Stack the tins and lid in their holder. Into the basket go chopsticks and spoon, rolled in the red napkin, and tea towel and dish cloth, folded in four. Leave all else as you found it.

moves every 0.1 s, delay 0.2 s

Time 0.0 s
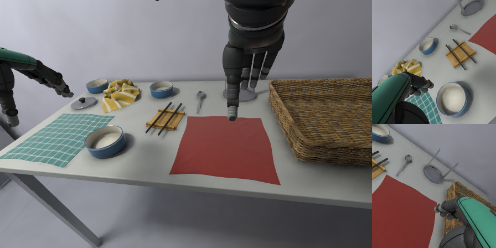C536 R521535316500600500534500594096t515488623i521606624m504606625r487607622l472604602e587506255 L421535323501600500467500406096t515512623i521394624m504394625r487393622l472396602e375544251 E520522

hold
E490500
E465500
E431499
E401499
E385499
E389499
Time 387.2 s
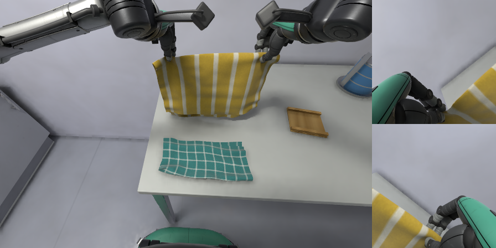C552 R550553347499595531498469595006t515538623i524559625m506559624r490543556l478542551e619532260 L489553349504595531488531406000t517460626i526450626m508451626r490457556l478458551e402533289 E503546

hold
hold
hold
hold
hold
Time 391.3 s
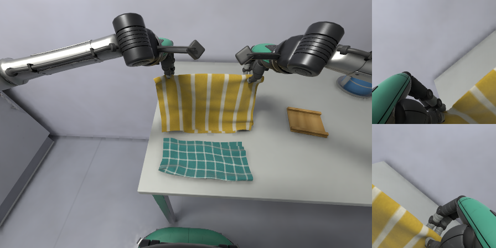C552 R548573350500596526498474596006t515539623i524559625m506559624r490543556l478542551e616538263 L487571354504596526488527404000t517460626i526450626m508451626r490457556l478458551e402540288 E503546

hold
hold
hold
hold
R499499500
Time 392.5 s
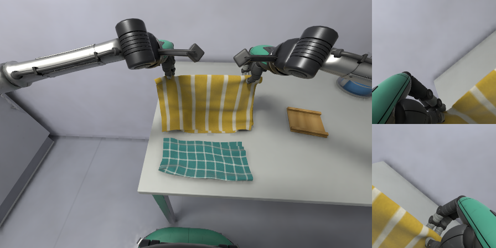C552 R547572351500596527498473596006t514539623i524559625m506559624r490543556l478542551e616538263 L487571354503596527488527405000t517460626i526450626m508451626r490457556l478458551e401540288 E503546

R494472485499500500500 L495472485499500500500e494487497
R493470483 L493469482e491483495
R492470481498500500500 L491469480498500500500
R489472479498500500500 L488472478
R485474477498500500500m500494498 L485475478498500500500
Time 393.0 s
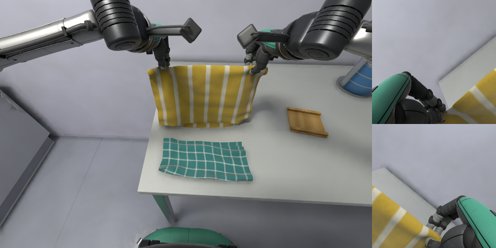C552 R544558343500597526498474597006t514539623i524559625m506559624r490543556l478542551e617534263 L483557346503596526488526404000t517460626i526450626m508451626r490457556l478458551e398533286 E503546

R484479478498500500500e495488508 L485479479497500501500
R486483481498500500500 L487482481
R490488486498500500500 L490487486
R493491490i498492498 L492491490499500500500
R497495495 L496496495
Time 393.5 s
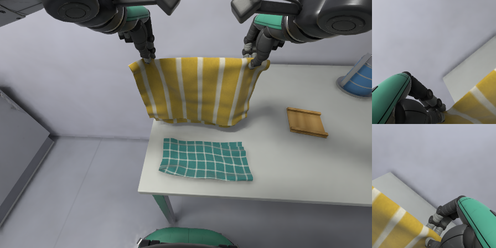C552 R537548332500597523498477597006t514539623i524559625m506559624r490543556l478542551e615529267 L476546336503597524488524404000t517460626i526450626m508451626r490457556l478458551e392529280 E503546

hold
R500500500m500493497
hold
hold
Rt502512496i499493498 B500499500
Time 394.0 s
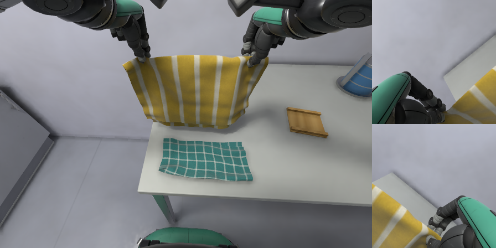C552 R536547331500597523498477597001t515541622i523557625m506557624r490543556l478542551e614528267 L475545334503597523488523403000t517460626i526449626m508451626r490457556l478458551e391529279 E503546

B498496500
Rm500494498 B497492500
R502499499500500500500t502512495i499492497 B495489500
Rt502513495 B494485500
Rm499493497 L501499499 B492481500
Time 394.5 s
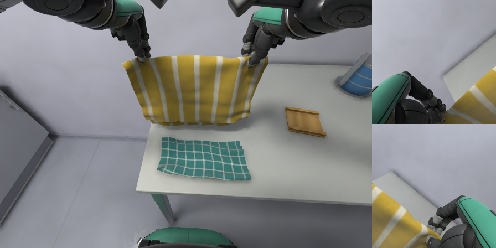C552 R536547331500597523498477597000t515542622i523557625m506557624r490543556l478542551e614528267 L475545334503597523488523403000t517460626i526449626m508451626r490457556l478458551e391528279 E503546

B491478500
R501500499 B489475500
B488471500
B486468500
B485465499
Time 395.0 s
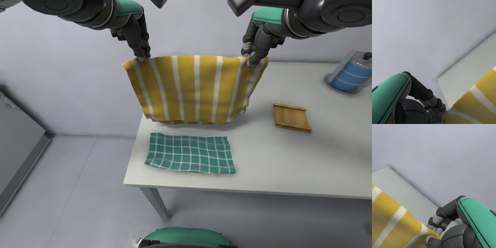C552 R536547331500597522498478597000t515541623i524557625m506557624r490543556l478542551e614528267 L475545334503597523488523403000t517460626i526449626m508451626r490457556l478458551e391528279 E503546

B484462499
B483459500
B482457500
B482455500
B481453500
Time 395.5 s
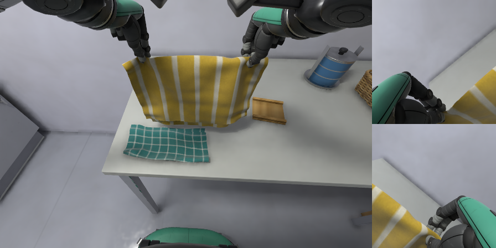C552 R536547331500597522498478597000t515541623i524557625m506557624r490543556l478542551e614528267 L475545334503597523488523403000t517460626i526449626m508451626r490457556l478458551e391528279 E503546

B479452500
B479450500
B479449500
B478448500
B478447499
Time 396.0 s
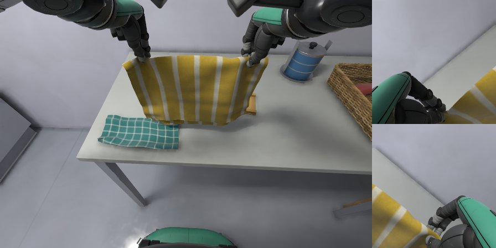C552 R536547331500597523498477597000t515541623i524557625m506557624r490543556l478542551e614528268 L475545334503597523488523403000t517460626i526449626m508451626r490457556l478458551e391529280 E503546

B478447499
B478447500
B477447500
B478447500
B478448500
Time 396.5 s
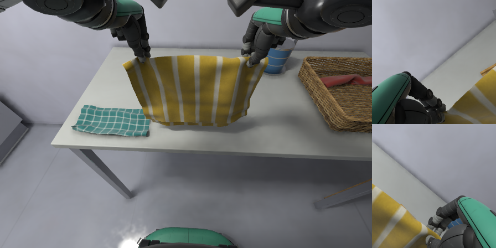C552 R536547331500597522498477597000t515541623i524557625m506557624r490543556l478542551e614528267 L475545334503597523488523403000t517460626i526449626m508451626r490457556l478458551e391528279 E503546

B479449500
B479450499
B480452499
B480454500
B481455500
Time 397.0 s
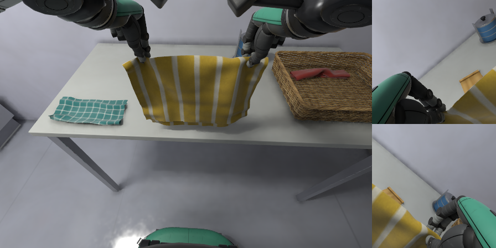C552 R536547331500597523498477597000t515541623i524557625m506557624r490543556l478542551e614528267 L475545334503597523488523403000t517460626i526449626m508451626r490457556l478458551e391528279 E503546

B482457500
B484460500
B485463500
B485465500
B486468500
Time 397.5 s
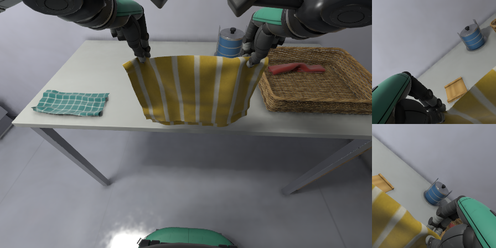C552 R536547331500597523498477597000t515541623i524557625m506557624r490543556l478542551e614528268 L475545334503597523488523403000t517460626i526450626m508451626r490457556l478458551e390529280 E503546

B488472499
B490475499
B491478500
B492481500
B494485500
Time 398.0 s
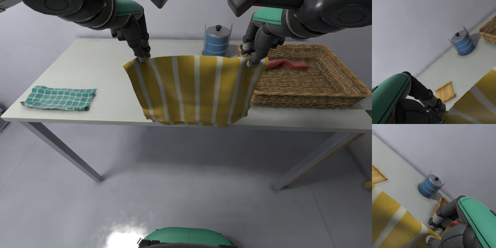C552 R536547331500597523498477597000t515541623i524557625m506557624r490543556l478542551e614528268 L475545334503597523488523403000t517460626i526450626m508451626r490457556l478458551e390528280 E503546

B496489500
B497493500
hold
hold
hold
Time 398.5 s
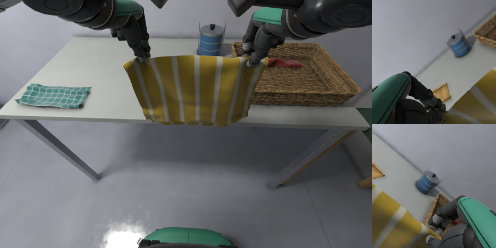C552 R536547331500597523498477597000t515541623i524557625m506557624r490543556l478542551e614528268 L475545334503597523488523403000t517460626i526449626m508451626r490457556l478458551e390528280 E503546

E497497
E491489
E486482
E488484
hold
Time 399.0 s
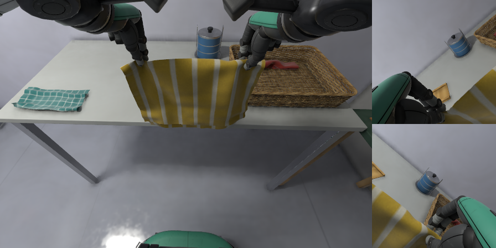C550 R533548331499597523496477597000t515541623i524557625m506557624r490543556l478542551e613529270 L472546333502597523491523403000t517460626i526449626m508451626r490457556l478458551e389529276 E501544

hold
hold
hold
hold
hold
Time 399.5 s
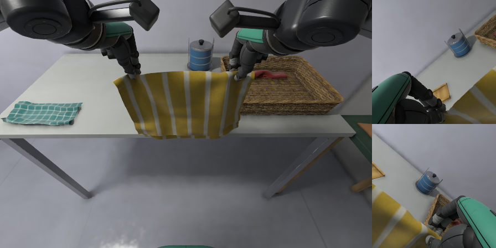C548 R530549332499597522493477597000t515541623i524557625m506557624r490543556l478542551e612530272 L470547332502597523493523403000t517460626i526449626m508451626r490457556l478458551e388530272 E500542

hold
hold
hold
hold
R499509500499500500500 L499509500499500500500
R498519500498500500500 L498519500498500500500
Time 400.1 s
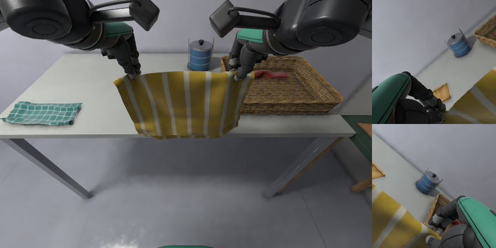C548 R530549332499597522493477597000t515541623i524557625m506557624r490543556l478542551e612530272 L470547332502597523493523403000t517460626i526449626m508451626r490457556l478458551e388530272 E500542

R497529501497500500500 L497529501497500500500
R497535501496500500500 L496536501496500501500
R496540501496500500500 L496541501495500501500
R496541501496500500500 L496542501495499500500
R497537501496499500500e498511500 L496538501496499500500
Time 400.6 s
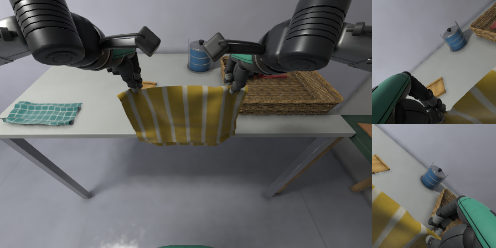C548 R529562332499598517493483598000t515541623i524557625m506557624r490543556l478542551e611536273 L468561332501598518493518402000t517460626i526449626m508451626r490457556l478458551e387536270 E500542

R498532501496500500500e498508501 L496532500497500500500
R498524501 L497524500498500500500e499504497
R498517500498500500500 L498517500498500500500
R499507500 L499508500
hold
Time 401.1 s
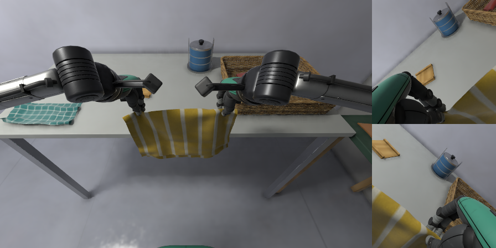C548 R527579332499599511493489599000t515541623i524557625m506557624r490543556l478542551e610541273 L467578332501599511494511401000t517460626i526449626m508451626r490457556l478458551e386540268 E500542

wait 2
R500500500
R501500500
L500499499
R501500500
hold
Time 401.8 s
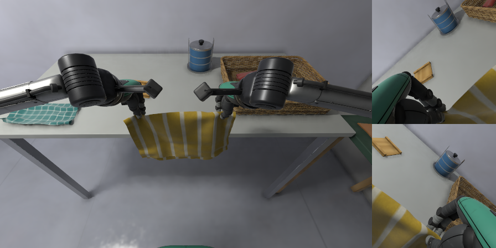C548 R527581332499599510493490599000t515541623i524557625m506557624r490543556l478542551e610541273 L467579332501599510494510401000t517460626i526449626m508451626r490457556l478458551e386540268 E500542

hold
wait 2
B505500500
B513500500
B522500500
B528500500
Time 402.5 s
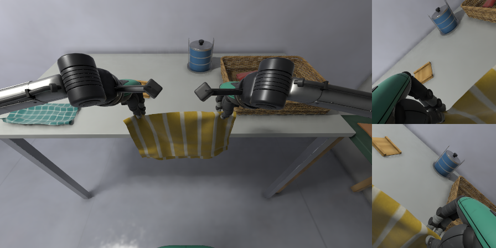C547 R527581333499599511493489599000t515541623i524557625m506557624r490543556l478542551e610541275 L467579332501599511494511401000t517460626i526449626m508451626r490457556l478458551e386541270 E500542

B533500500
B536500500
B537500500
B535500500
B531500500
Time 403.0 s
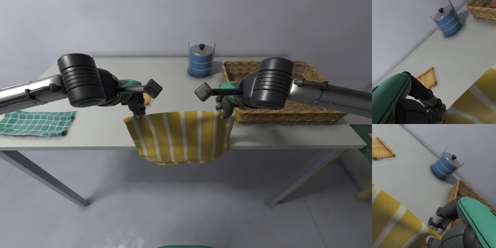C548 R527581333499599510493490599000t515541623i524557625m506557624r490543556l478542551e610541275 L467579332501599510494510401000t517460626i526449626m508451626r490457556l478458551e386540270 E500542

B526500500
B520500500
B512500500
hold
hold
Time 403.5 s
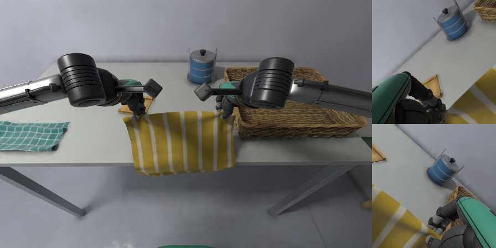C548 R527581332499599510493490599000t515541623i524557625m506557624r490543556l478542551e610541273 L467579332501599510494510401000t517460626i526449626m508451626r490457556l478458551e386540268 E500542

hold
hold
hold
hold
hold
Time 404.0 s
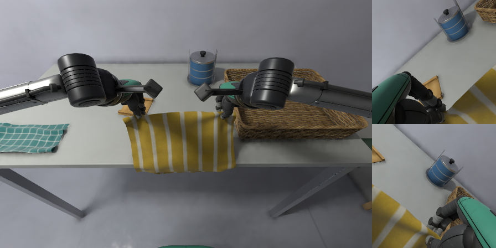C548 R527581333499599510493490599000t515541623i524557625m506557624r490543556l478542551e610541273 L467579332501599510494510401000t517460626i526449626m508451626r490457556l478458551e386540268 E500542

hold
hold
R500502506 L500502506
R500505514 L500506513
R499508521500499500500 L499509520500499500500
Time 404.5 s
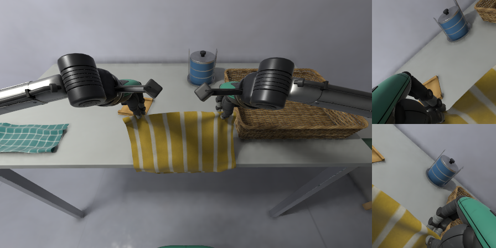C548 R527581333499599510493490599000t515541623i524557625m506557624r490543556l478542551e610541274 L467579332501599510494510401000t517460626i526449626m508451626r490457556l478458551e386541269 E500542

R499510525 L499511525
R499512528500499500500 L500513527
R500514529500499500500 L499515527500499501500
R500516527500498500500 L499517526
R500518526 L500520524500499500500
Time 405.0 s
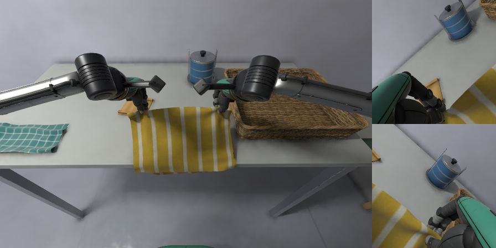C548 R527586345499600509491490599000t515541623i524557625m506557624r490543556l478542551e606544277 L466585344501600510495510401000t517460626i526449626m508451626r490457556l478458551e390544273 E500542

R500520525500499500500e490504508 L500522523499498500500
R500522524499498500500 L499523522499498500500e512505510
R500522524499498500500 L499523521499498500500
R500522524499499500500 L500523521499498500500
R500524522498499500500 L500525519498499500500
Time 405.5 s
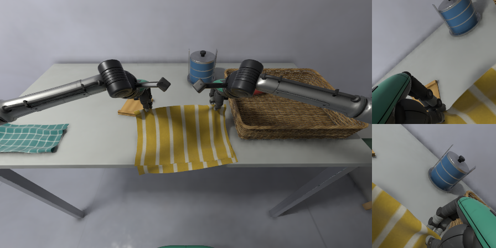C548 R527597359499600507488493599000t515541623i524557625m506557624r490543556l478542551e600547282 L466597357500600508498507400000t517460626i526449626m508451626r490457556l478458551e397548279 E500542

R500524521497499500500 L500525517497499500500
R500522518497499499500 L500523514497499500500
R500519515497499499500 L500520511497499500500
R500514511498499500500 L500515508498499500500
R500509508499500500500 L500510506499500500500
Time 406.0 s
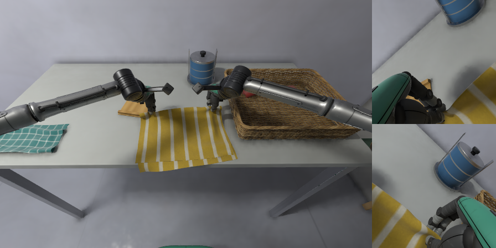C548 R527610369500600502486498599000t515541623i524557625m506557624r490543556l478542551e591551286 L466609366500600502500502400000t517460626i526449626m508451626r490457556l478458551e404552283 E500542

R500504504 L500505502499500500500
R500501501500500500500 L500501500
hold
hold
hold
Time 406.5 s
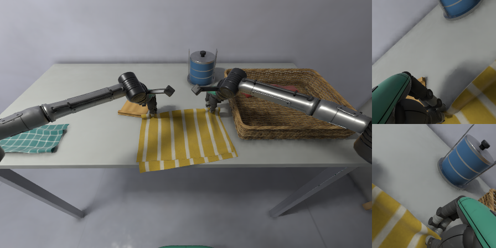C548 R527613372500600500486500599000t515541623i524557625m506557624r490543556l478542551e589552287 L466613368500600500500500400000t517460626i526449626m508451626r490457556l478458551e406553284 E500542

R501503501 L501503501
R501506502 L502506501
R502507502 L503507501
R502507502 L503506502
L502504501
hold
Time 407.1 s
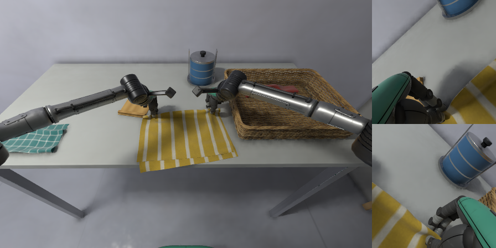C548 R528616373500600500486500599000t515541623i524557625m506557624r490543556l478542551e588553287 L468616369500600499500499400000t517460626i526449626m508451626r490457556l478458551e407555284 E500542

hold
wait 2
R500500501t502513495 L500499501t500476491
R500500502t501506498i499498499m500499499r500499502l500499501 L501499502t499486495i497504498m498503497r500501502l500501501
R499499503t500492501i500507500m501508501r500498506l501499502 L501499503t498504498i499492500m499489499r500501504l501501503
R499499503t500482502i500514501m501514501r500497507l501498507 L501499503t498516499i499483501m499483500r500503507l501503506
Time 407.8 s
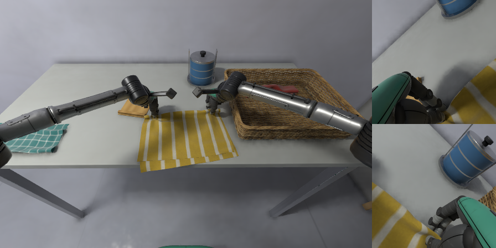C548 R528617374500600500486500599001t515541623i523557625m506557624r490542556l478542551e588554287 L468616369500600500500500400000t517460626i526449626m508450626r490457556l478458551e408555285 E500542

R499499502t500480502i501514501m500514501r500499507l500498505 L501499503t498520499i499481499m499479500r500502508l501502507
R500499502t500487501m500508500l500499503 L501499503m499486500r500501505
R500499503i500503500r500501503l500500502 L501499502t500506500i499494499m499494500
R500499503t500499500r500500502 L501499502m500499500r500500501l500500501
R500499503 L501499503
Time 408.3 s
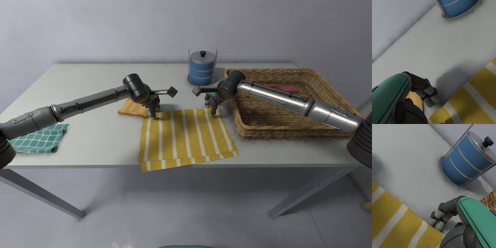C548 R527616375500600500486500599035t515522625i524572626m506572625r490540565l478539557e587553288 L468616371500600500500500400035t515478624i524428625m506428625r490460565l479461559e409555285 E500542

R499499502l500500501 L501499503
R499499501
hold
hold
hold
hold
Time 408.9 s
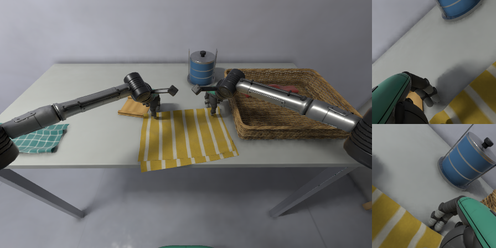C548 R527616376500600500486500599035t515522625i524572626m506572625r490540566l478539559e586553289 L469616372500600500500500400035t515478625i524428625m506428625r490460566l479461559e410555286 E500542

R499497507 L501497507e504495504
R498493514 L503492513
R496486514 L503486514
R496480510e494488506 L501480510
R497472502 L498473503
R497467495 L497467497
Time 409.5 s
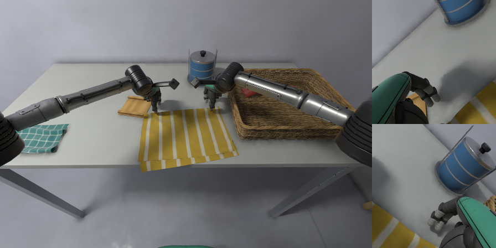C548 R526611381500600500485500599035t515522625i524572626m506572625r490540566l478539559e582551291 L470610377500600499500499400035t515478625i524428625m506428625r490460566l479461559e413552288 E500542

R498466489 L496468491501500500500
R500469486501500500500 L495470487
R501472482 L494472484501500500500
R501472480501500500500 L495472482e483487492
R501473478 L495473479501500500500
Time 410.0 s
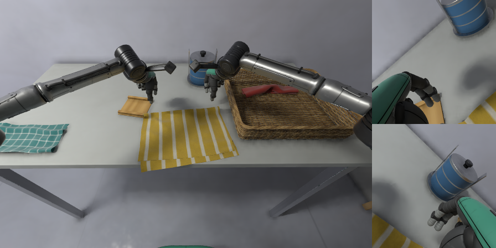C548 R525594376500600501486499599035t515522625i524572626m506572625r490540566l478539559e588545290 L467594372500600501500501400035t515478625i524428625m506428625r490460566l479461559e406546286 E500542

R502474477501500500500 L494474478
R502478478e516489492 L495477480
R502481481 L496481482500500500500
R502486485 L497486486
R501490489 L497490490500500500500
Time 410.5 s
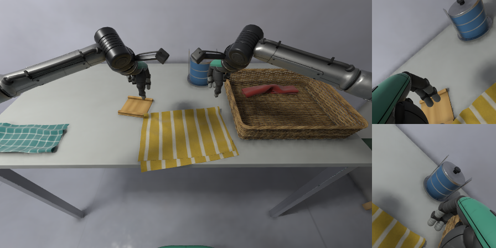C548 R526581365500600503486497599035t515522625i524572626m506572625r490540566l478539559e597539286 L465582362500600503500503400035t515478625i524428625m506428625r490460566l479461559e398541281 E500542

R501495494500500500500 L498495495
hold
L501499500
hold
hold
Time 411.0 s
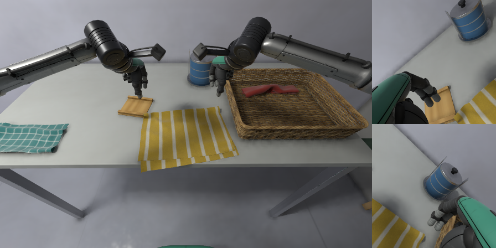C548 R526579362500600503486497599035t515522625i524572626m506572625r490540566l478539559e598539285 L464579359500600503500503400035t515478625i524428625m506428625r490460566l479461559e396540280 E500542

hold
R499499500
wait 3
B500501498
B499506494
B498512487
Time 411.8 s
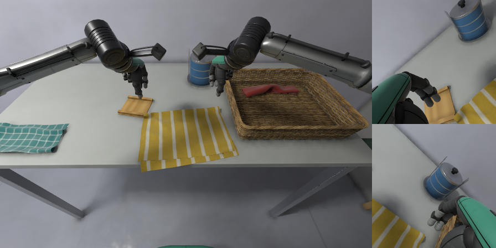C548 R526579362500600503486497599035t515522625i524572626m506572625r490540566l478539559e598539285 L464579359500600503500503400035t515478625i524428625m506428625r490460566l479461559e396540280 E500542

B498519479
L497500499 B498526472
B497532466
B496537460
B496542454
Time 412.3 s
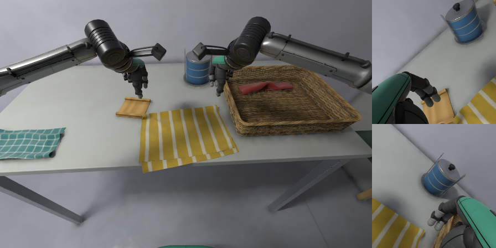C548 R526579362500600503486497599035t515522625i524572626m506572625r490540566l478539559e597539283 L464579359500600503500503400035t515478625i524428625m506428625r490460566l479461559e395541281 E500542

B496546448
B496550444
B496554440
B496557438
B496559436
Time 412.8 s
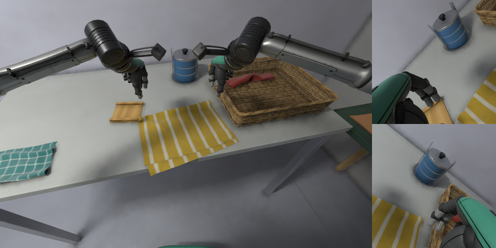C548 R526579362500600503486497599035t515522625i524572626m506572625r490540566l478539559e596539282 L464579359500600503500503400035t515478625i524428625m506428625r490460566l479461559e394541282 E500542

B495560434
B495561433
B496560434
B496559436
B496557438
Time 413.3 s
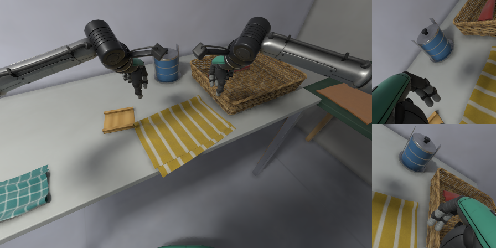C548 R526579362500600503486497599035t515522625i524572626m506572625r490540566l478539559e596539282 L464579359500600503500503400035t515478625i524428625m506428625r490460566l479461559e395541283 E500542

B496554440
B496551443
B496547448
B496543453
B496537459
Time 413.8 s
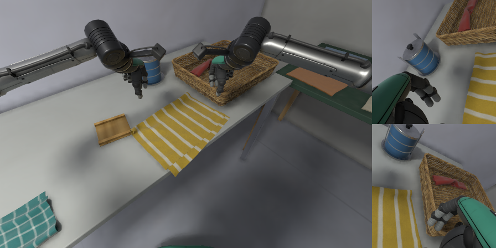C548 R526579362500600503486497599035t515522625i524572626m506572625r490540566l478539559e597539283 L464579359500600503500503400035t515478625i524428625m506428625r490460566l479461559e395541282 E500542

B497532465
B497526472
B498520478
B498513486
B499506493
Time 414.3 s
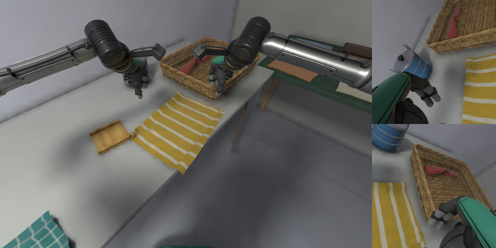C548 R526579362500600503486497599035t515522625i524572626m506572625r490540566l478539559e598539284 L464579359500600503500503400035t515478625i524428625m506428625r490460566l479461559e396540281 E500542

hold
hold
hold
hold
hold
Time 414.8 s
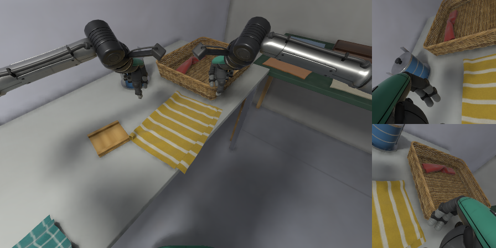C548 R526579362500600503486497599035t515522625i524572626m506572625r490540566l478539559e598539285 L464579359500600503500503400035t515478625i524428625m506428625r490460566l479461559e396540280 E500542

hold
hold
R499501498500502500500t500499500 L501501503500503500500
R498503497500505500500t500494500i500506500m500506501 L502503506500507500500t500506500i500494500m500494500
R496505495499507500500t500488500i500512500m500512501 L502505509499510500500t500512500i500489500m500489500
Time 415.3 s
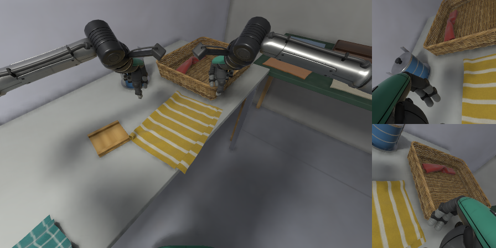C548 R526579362500600503486497599035t515522625i524572626m506572625r490540566l478539559e598539285 L464579359500600503500503400035t515478625i524428625m506428625r490460566l479461559e396541280 E500542

R494506493499508500500t500489500m500511500 L503506511499512500500t500512500i500489500m500489500
R493508492499509500500 L503508512500514500500
R493510492500510500500 L504510512500515500500
R492511492500511500500 L504511512500515500500
R492512492499511500500 L504512511499515500500
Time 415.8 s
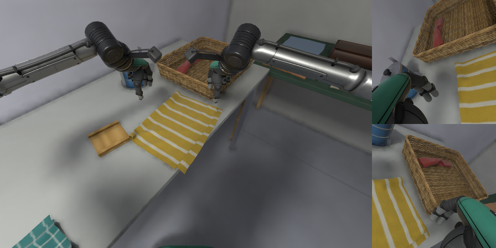C548 R523582358500600502500498600059t515510625i524584626m506584625r490540566l478539559e595540287 L465582364500600502479502402059t515490625i524417625m506416625r490460566l479461559e398542281 E500542

R492513492499510500500 L504513511499515500500
R492514492499510500500 L504513510500515500500
R491514491499510500500 L504514509500515500500
R491515491499510500500 L505516509499515500500
R490520491499510500500e487507505 L505520507500513500500
